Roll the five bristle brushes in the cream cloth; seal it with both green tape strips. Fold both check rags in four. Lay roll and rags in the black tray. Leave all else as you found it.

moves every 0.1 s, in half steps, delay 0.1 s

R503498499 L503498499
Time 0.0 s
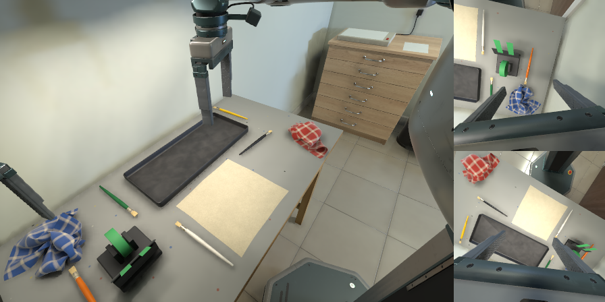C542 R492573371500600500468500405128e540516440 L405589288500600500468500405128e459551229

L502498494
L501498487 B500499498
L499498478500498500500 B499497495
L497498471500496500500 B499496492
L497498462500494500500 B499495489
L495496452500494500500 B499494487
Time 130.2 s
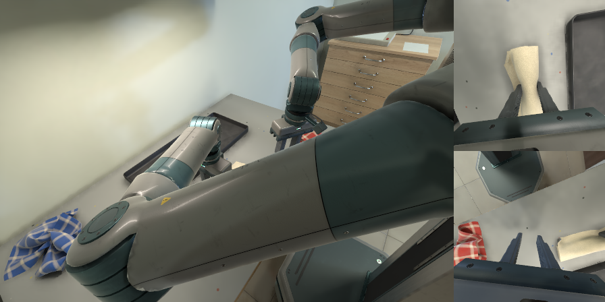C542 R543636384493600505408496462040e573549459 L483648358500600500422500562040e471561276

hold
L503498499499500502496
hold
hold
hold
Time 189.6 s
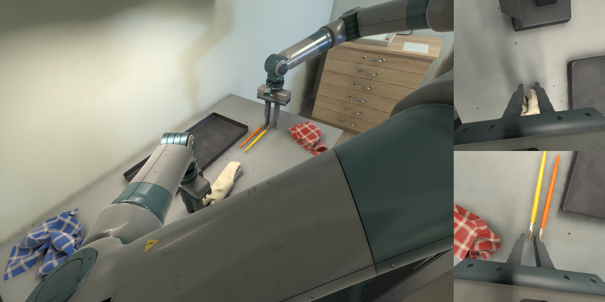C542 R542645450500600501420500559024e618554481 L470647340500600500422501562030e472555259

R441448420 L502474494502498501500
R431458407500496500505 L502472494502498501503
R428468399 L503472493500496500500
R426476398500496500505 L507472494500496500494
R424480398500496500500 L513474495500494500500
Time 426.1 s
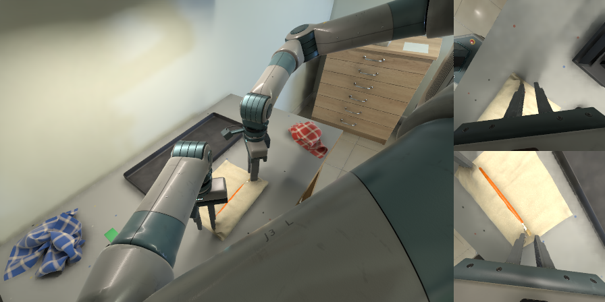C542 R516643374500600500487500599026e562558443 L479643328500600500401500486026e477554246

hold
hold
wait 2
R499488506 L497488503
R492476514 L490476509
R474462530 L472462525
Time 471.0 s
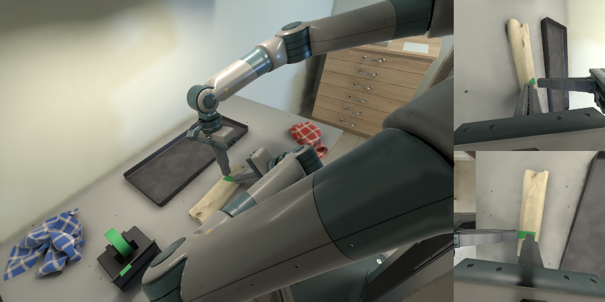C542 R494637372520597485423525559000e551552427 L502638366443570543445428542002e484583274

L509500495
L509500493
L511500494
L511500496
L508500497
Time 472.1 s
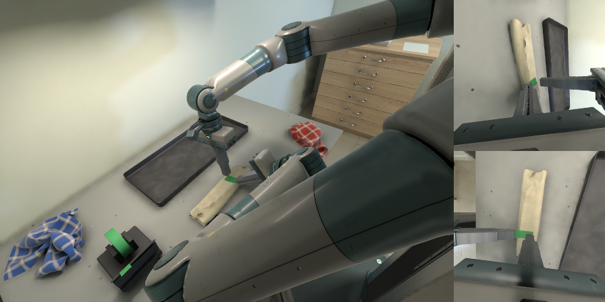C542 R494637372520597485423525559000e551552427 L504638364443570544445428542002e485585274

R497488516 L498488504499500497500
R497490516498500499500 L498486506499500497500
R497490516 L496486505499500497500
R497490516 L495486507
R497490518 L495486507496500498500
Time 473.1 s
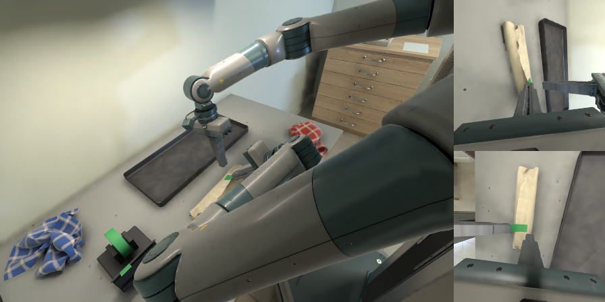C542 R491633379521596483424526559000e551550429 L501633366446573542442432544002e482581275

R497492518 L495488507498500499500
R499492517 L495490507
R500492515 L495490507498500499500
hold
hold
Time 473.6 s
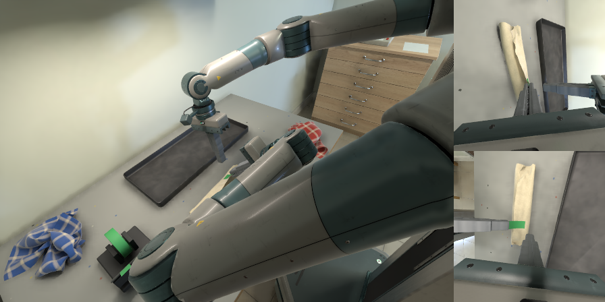C542 R490632383522596484424527559000e551549430 L500631368446574541441433545002e481579276

R502498501498500499500
hold
hold
hold
R504498495 L507502499
R507500490502500501500 L511506496503500503500e501502498
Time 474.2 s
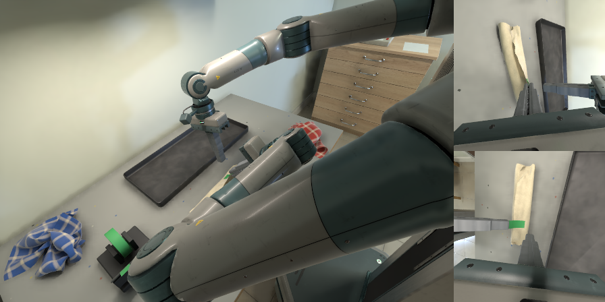C542 R490632383522596483424528558000e551549430 L499631368446574541441433545002e481579277

R509502484 L515510491505500504500e504506495
R510502482501500503500 L516512489504500506500e506512492
R511504481 L516514489505500504500
R511504481501500503500 L515514491504500506500
R511504479 L511514494504500506500
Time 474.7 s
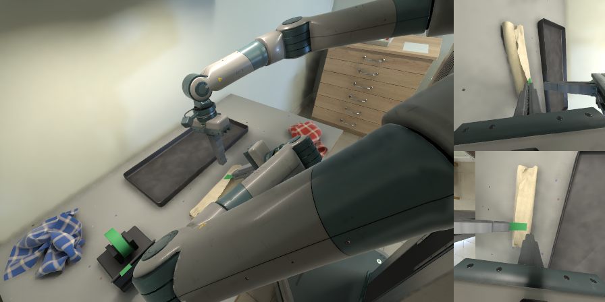C542 R491633380521596484424527559000e551549430 L502633366445572542443430544002e482581276

R510504476 L509512495504500506500
R509506478 L509514495504500506500
R511506479501500503500 L509514495505502504500
R511506479 L508514497504502506500
R512506481 L505514498504500506500
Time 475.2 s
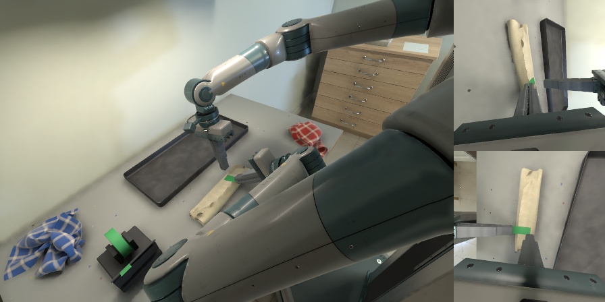C542 R493634375520597484423526559000e551550428 L503637365442568545446427541002e485584274

R512508483502500501500 L505514498504500506500
R511508485 L503514499505500504500
hold
hold
hold
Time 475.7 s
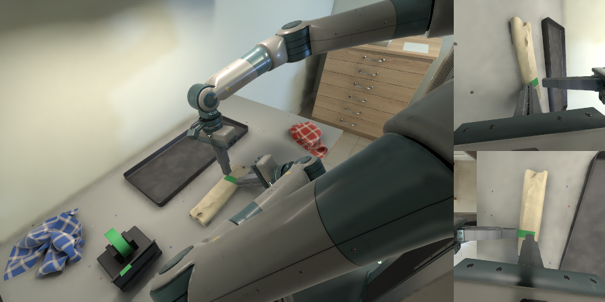C542 R495636372519597485423524559000e551551428 L504640364440565547449424539002e487587272

hold
R503498499 L504500502
R503500499 L502502501
R503504497 L502504501
R504508500 L502506501
R505510498 L502508501
R504510500 L501508503
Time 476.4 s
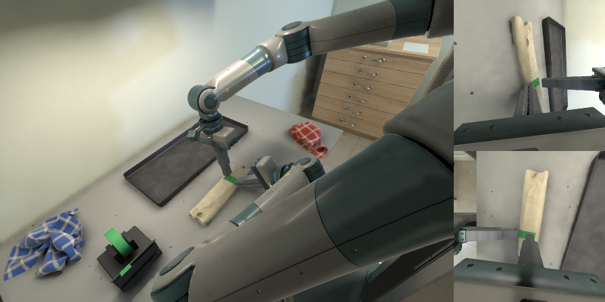C542 R495637371519597485423524559000e551552427 L503641365440565547449424539002e487587272

R505510498 L501508503
R504510500 L501508503
R504508500 L499506502
R503504499 L499504502
hold
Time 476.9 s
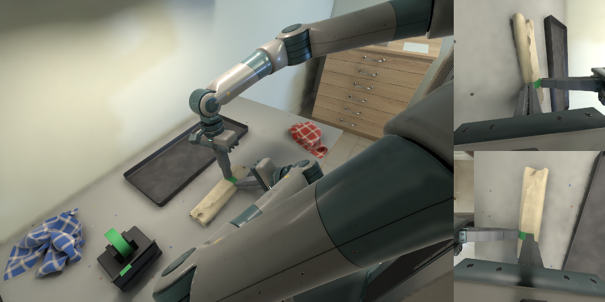C542 R495640371519597485423524559000e551554427 L503643365440565547449424539002e487587272

hold
hold
hold
R504500500
R504502500
R504504500
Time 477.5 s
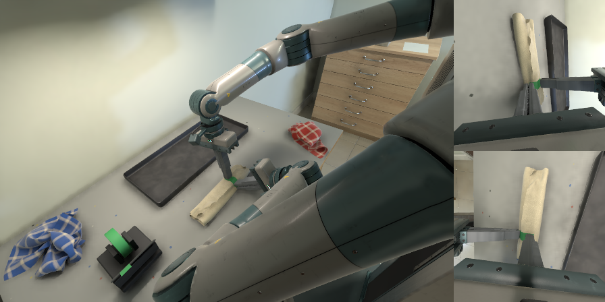C542 R495640371519597485423524559000e551554427 L503644365440565547449424539002e487587272

R504504502
R502504501
R502504501
R503504499
R504504500
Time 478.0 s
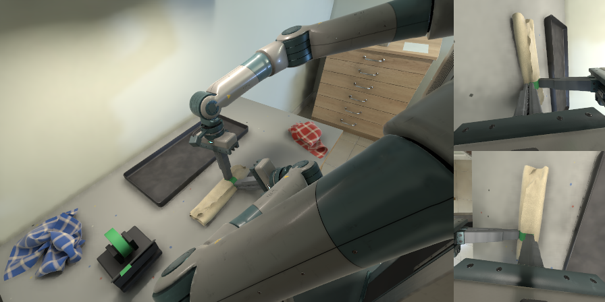C542 R495642371519597485423524559000e551554426 L503644365440565547449424539002e487587272

R504504500499500502500
R504504500
R503506499
R502506501
R502506501
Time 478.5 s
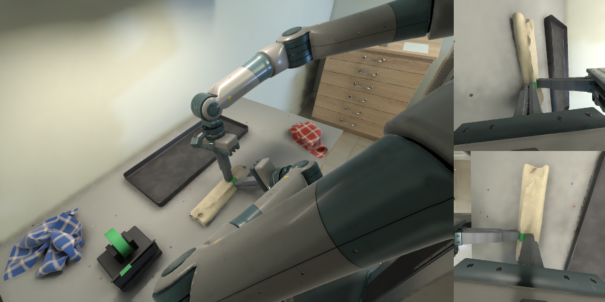C542 R496643371519597485423524559000e552555427 L503644365440565547449424539002e487587272

R502504501
R503504499
hold
R504502500
hold
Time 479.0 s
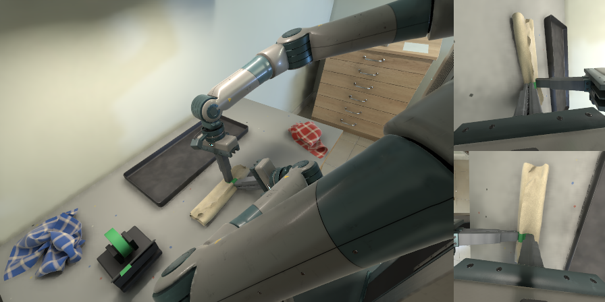C542 R496644371519597485423524559000e552556426 L503644365440564547449424539002e487587272

hold
hold
hold
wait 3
R502502501 L502500501499498502500
L501500503
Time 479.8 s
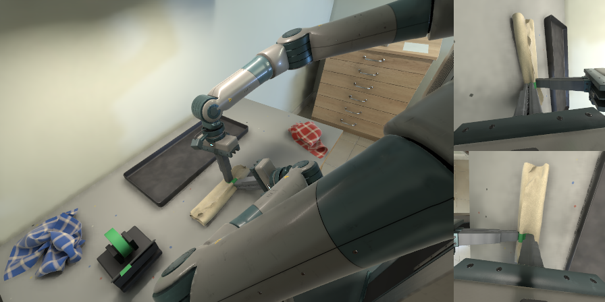C542 R496644371519597485423524559000e552556426 L503644365440564547449424539002e487587272

R503502499
L499500502500500500500
hold
hold
L502500501
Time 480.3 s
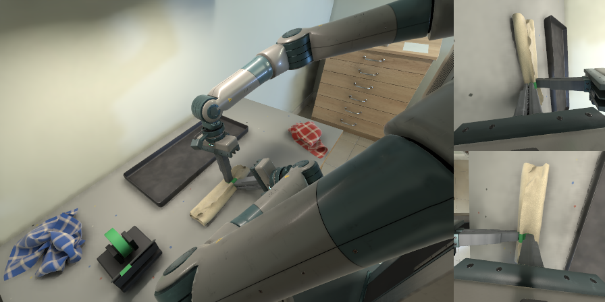C542 R496644371519597485423524559000e552556426 L503644365439564546449423539002e488588273

hold
hold
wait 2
L502498501500500500515
L502498501500500500506
L504496500500500500506
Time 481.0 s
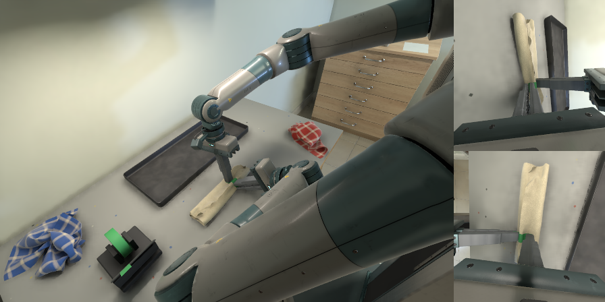C542 R496644371519597485423524559000e552556426 L503644365439564546449423539016e488588273

L506494496
L509490493
L512488492500500500497
L514486493
L515486491e497496503
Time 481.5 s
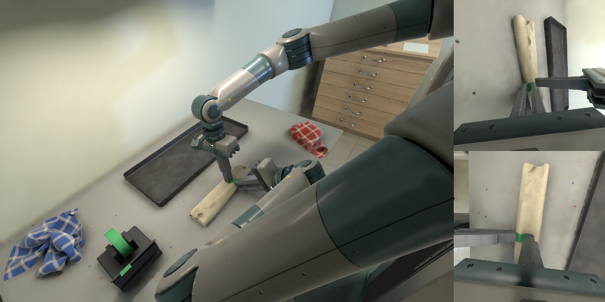C542 R496644371519597485423524559000e552556426 L504643364439564546449423539005e488588272

L512488492500500500505
L509490493
L506494496
L505496498
hold
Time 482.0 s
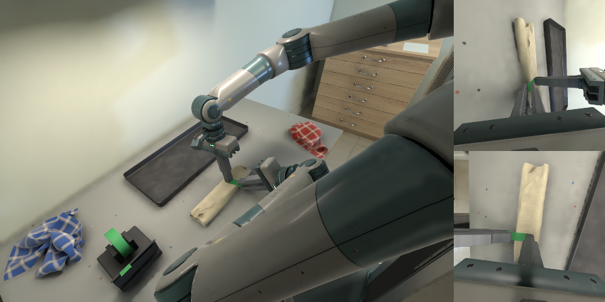C542 R496644371519597485423524559000e552556426 L506641363439564546449423539009e488588272

hold
hold
hold
hold
L502500501
L502502501498500499505
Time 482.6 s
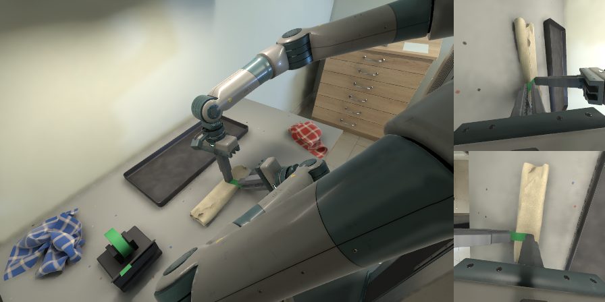C542 R496644371519597485423524559000e552556426 L506641363439564546449424539009e488588272

L502506501495500496500
L502510501492502492500
L501512503493502491500
L500512500493500491500
L503510499494500493500
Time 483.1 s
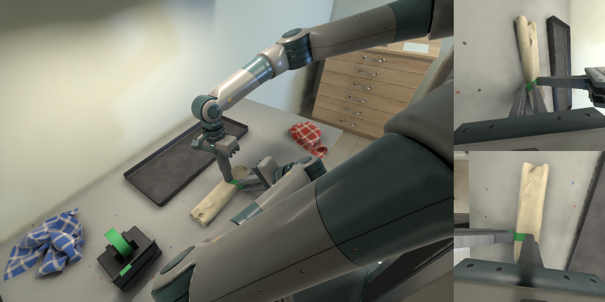C542 R496644371519597485423524559000e552556426 L506643363442569544446427542014e487587273

L509508495494500493500
L511504494497500497503
L512500492498500499497
L513500490500500500495
L512498492
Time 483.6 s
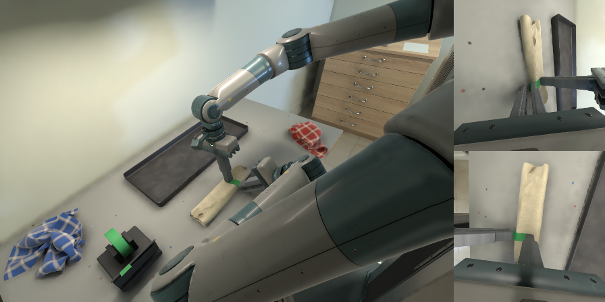C542 R496644371519597485423524559000e552556426 L507644362445572542443430544011e487587272

L511498494
L508498497
hold
hold
L503498499
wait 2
L503496499
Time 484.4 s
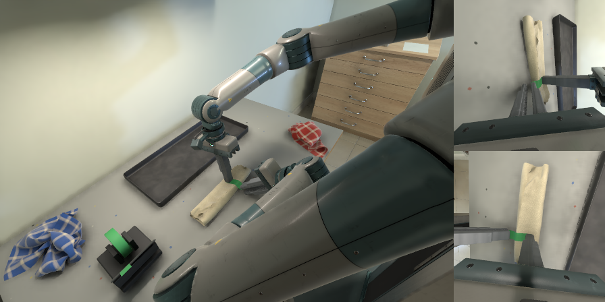C542 R496644371519597485423524559000e552556426 L509644361445572543443430544012e488587272

L503492499501500503497
L503486499502500505500
L504480500504500506495
L501476503507500509500
L498476506509500510495
L489480510508500512500
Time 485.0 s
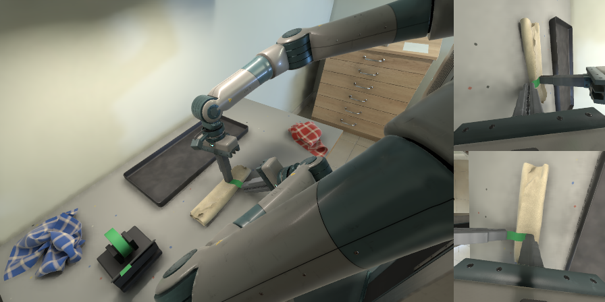C542 R496644371519597485423524559000e552556426 L509641361443569544445428542004e488588272

L486484513509500510500
L483494514507500509500e495496507
L485500515508500508500e496496505
L486506513506500507500
L488510512504500506500
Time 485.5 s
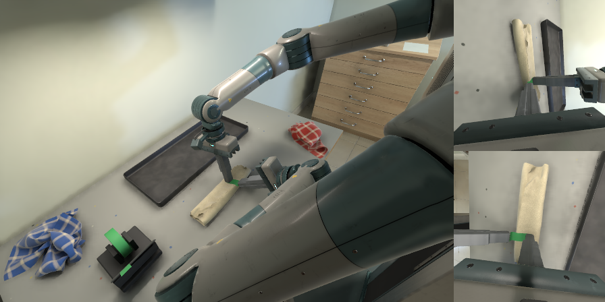C542 R496644371519597485423524559000e552556426 L505639363438562548451421538000e488588272

L492516509
L495518507503500503500
L499520502
L503520497
L506516496
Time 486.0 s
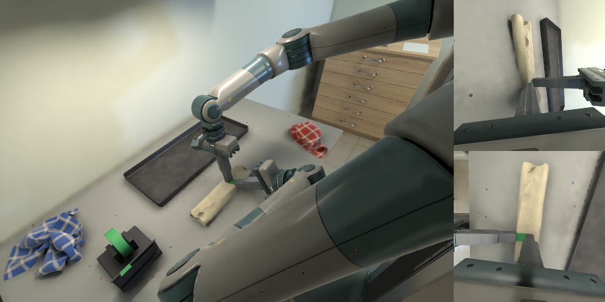C542 R496644371519597485423524559000e552556426 L503642365436558549454419536000e489589272

L506514496
hold
hold
hold
hold
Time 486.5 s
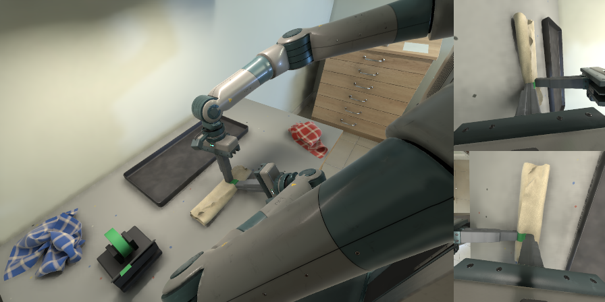C542 R496644370519597485423524559000e552556426 L503644365435558550454418535000e490590272

hold
R501500503 L505502498
R501496503 L507498494
R501490503 L510492491497500497500
R501482503 L512482488495500496500
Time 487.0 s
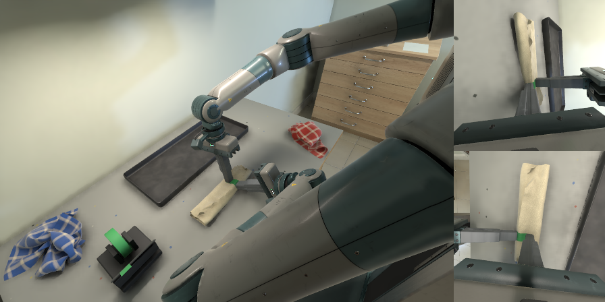C542 R496644370519597485423524559000e552556426 L504644365435558550454418535000e490590272

R499476502 L513474486495500496500
R499472502 L513472484495500496500
R501472503 L512474483496500494500e488484497
R501474503 L512474483494500493500
R501476503 L510474482494500493500
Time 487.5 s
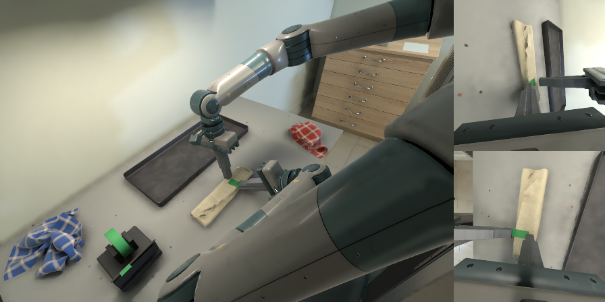C542 R495640371519597485423524559000e551554427 L506640362438562548451421538000e489589270

R499476502 L508476482494500493500
R501480503 L506480487496500494500
R502484501 L506486492495500496500
L504492495
hold
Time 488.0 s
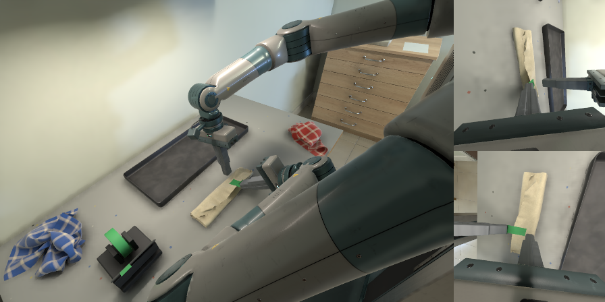C542 R495636371519597485423524559000e551551428 L507636358441567546447425541000e487586269

hold
hold
L504500502
R505498498 L503504503
R506498496 L501508507
R507498494 L498512510
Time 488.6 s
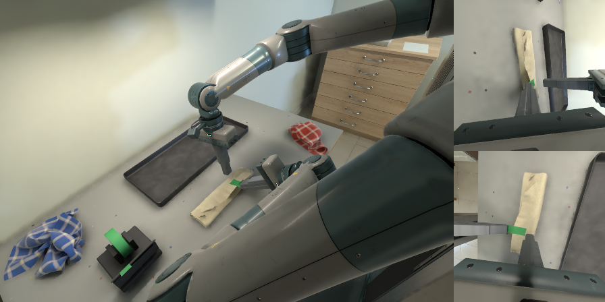C542 R495635371519597485423524559000e551551428 L507636358441567545447426541000e487586270

R507498494 L497516512
R509498493 L499518513
R509498493 L500518511
R509498493 L501516509
R507498494 L499512506
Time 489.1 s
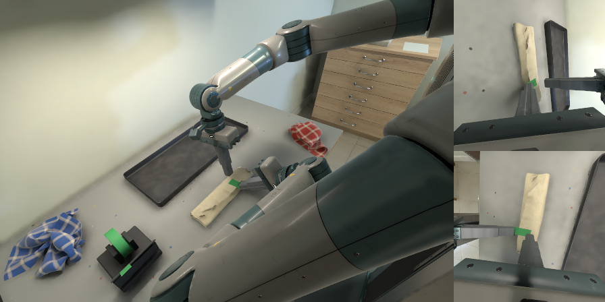C542 R496635370519597485423524559000e551551429 L506640361441567545447426541000e487587271

R506498496 L502508505
L501504503
hold
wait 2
R505500498501500498500
R506502496
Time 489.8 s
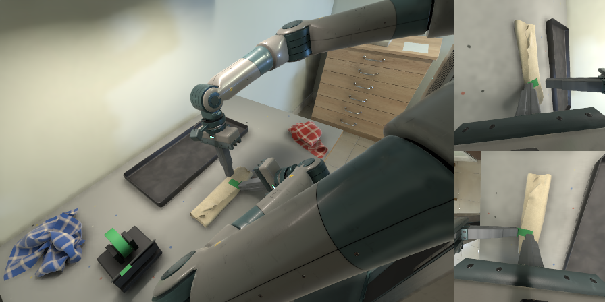C542 R497635369519597485423524559000e551551429 L506642361441567545447426541000e488587271

R509508493499500497500
R509512493
R510516491
R509518493499500497500
R509520493
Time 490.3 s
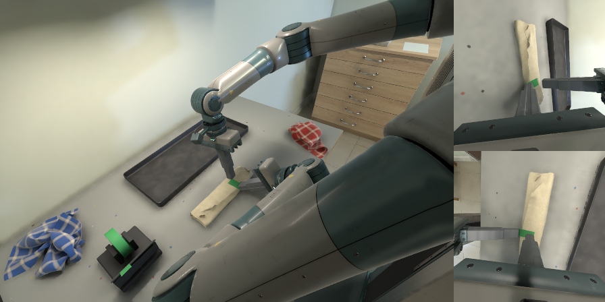C542 R498638368520597485423525559000e551553428 L506642361441567545447426541000e488587271

R509522495
R507522494498500499500
R506520496
R505514498
R504510500
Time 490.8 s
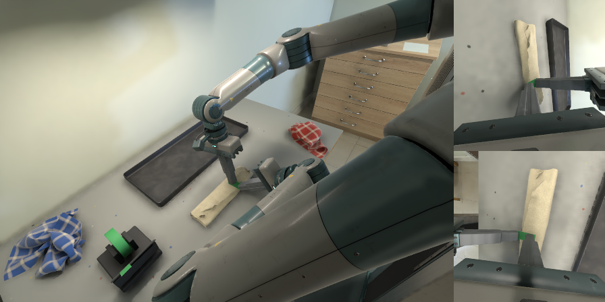C542 R499642367522596484424527559000e552556426 L506641361441567545447426541000e488587271

hold
hold
hold
R501500503
R498500504
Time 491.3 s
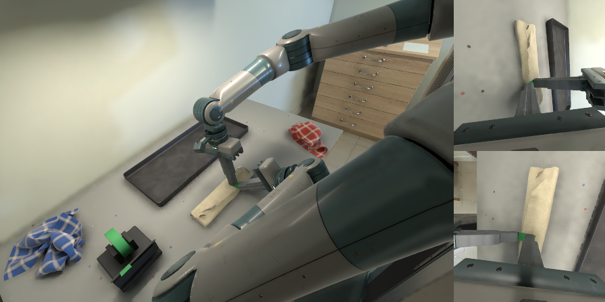C542 R499644367522596484424527559000e552557425 L506641361441567545447426541000e488587271

R496500505
R495498507
R495500507
R495500507
R495500507
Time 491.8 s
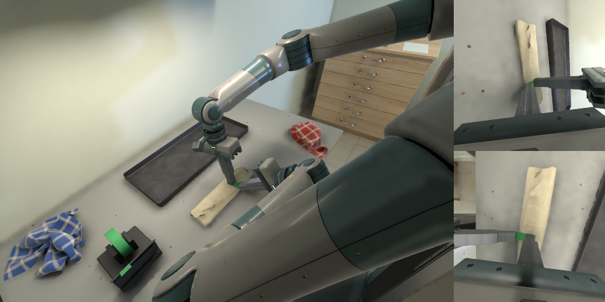C542 R498644368522596484424527559000e551557425 L506642361441567545447426541000e488587271

R494500508
R494500508
R494500508
hold
hold
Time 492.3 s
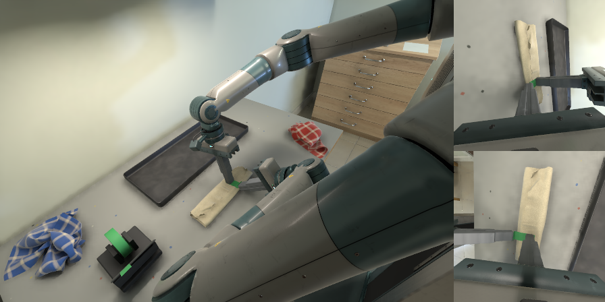C542 R496644369522596483424528558000e551557424 L506642361441567545447426541000e488587271

hold
L504498500
R501500503 L508498497
R499500502 L509500495
R498500504 L509500493
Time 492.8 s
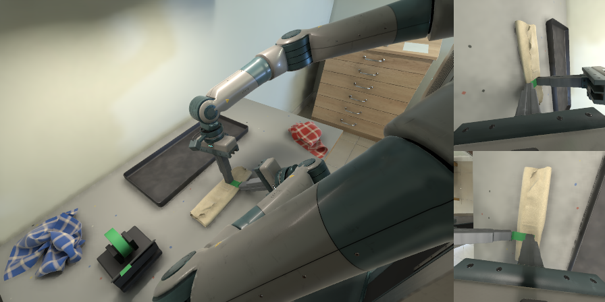C542 R496644369522596484424527559000e551557424 L507641361441567545447426541000e488587271

L509500495
R499500502 L509500493
R499500502 L511500494
R499500502 L511500494
R501500503 L511500494e499500502
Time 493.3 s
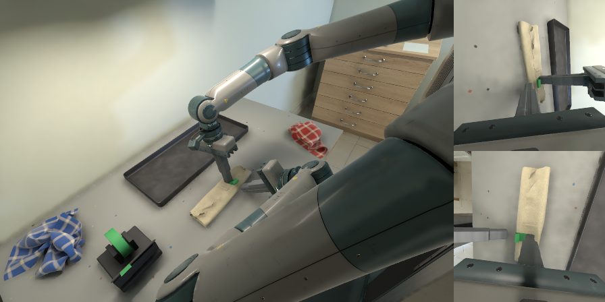C542 R495644370522596484424527559000e551557424 L508642360441567545447426541000e489588270

R501500503 L509500495500498500500e499500502
R501500503 L509500495e499500502
R499500502 L508500497
hold
L504498500
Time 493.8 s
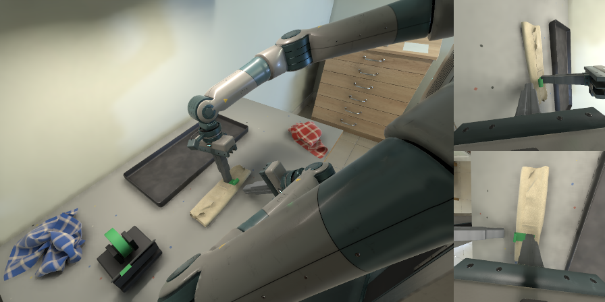C542 R495644370522596484424527559000e551556424 L510642359441567545447426541000e489589271

hold
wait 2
L499494493499500497500
R502496501498502499500 L493490482496500494514
R503492499 L482482466492500488507
R503488499497500497500 L472478453487502484505
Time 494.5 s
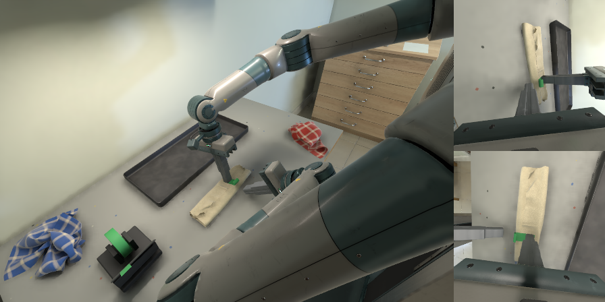C542 R495644370522596483424528559000e551556423 L509642358442568544446427541003e489588269

R505486498497500497500 L461474444486502483500
R505484498495500496500 L455474442486500483504e461412433
R506486496495500496500 L449478441487500484500e468408427
R508488497494500493500 L446480444488500486500e475408426
R511494496494500493500 L443482445491500490500e484410421
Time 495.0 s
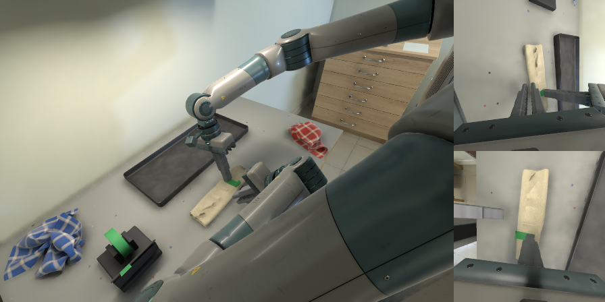C542 R495642370525595481425531558000e550556423 L501637346451579538437438548010e482572256

R511496494496500494500 L443480445493500491504e495414421
R512498492497500497500 L443480445494500493500
R515498491497500497500 L444478443496500494500
R516498489 L444478443497500497500
R515500491 L444478443499500497504
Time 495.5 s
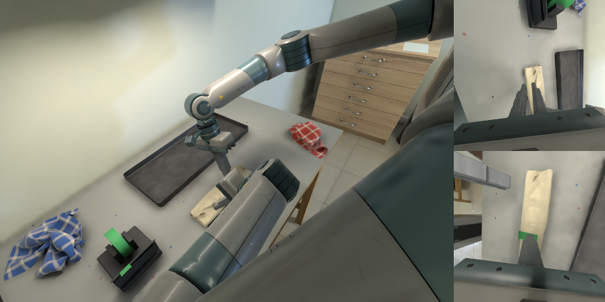C542 R497641368529593478426536557000e550557423 L488633334457584533433446551014e481554238

R515500491 L445478446498500499500
R514500493 L450478448
R511498494 L461480459
R508498497 L473486471
L487492486
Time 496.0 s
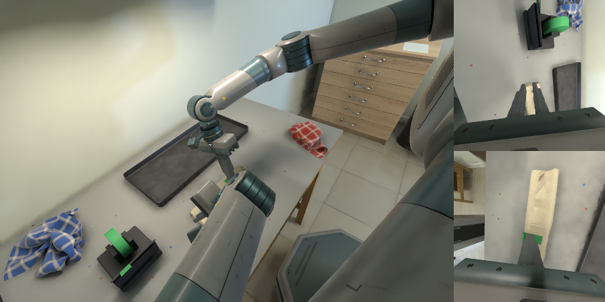C542 R499641366529593477427537557000e551557424 L477629322458585533433447552018e487541223

L494496493
hold
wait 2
R504498500
R505500498
R508502497
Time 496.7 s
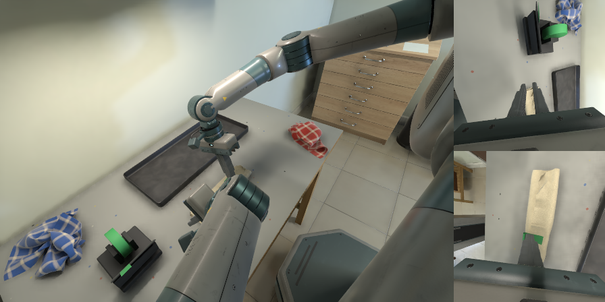C542 R500641366529593477427537557000e551558424 L475628320458585533433447552018e488539221

R509502495503500503500
R509504493504500506500
R509504493505498509500
R509504495507498509500
R508502497509500510500
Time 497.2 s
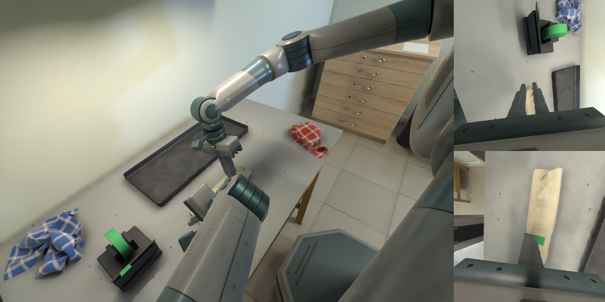C542 R501643365527594479426534558000e552558425 L475628320458585533433447552018e488539221

R506502496510500513500
R505504498510500513500
R505504498510500513500
R504504500508500512500
R504502500507500509500e498490504
